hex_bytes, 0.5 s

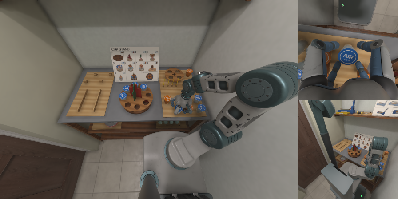R 221 658 349, 0 100 0, -81 0 59, 76, tips 0 -47 157, 47 0 158, 0 47 158, -47 0 158. Base. Camera 730, 0 84 55, 100 0 0

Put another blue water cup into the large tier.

7FF7F880B800800800AEC8008AA80175780080180075D8018A8800801800800800
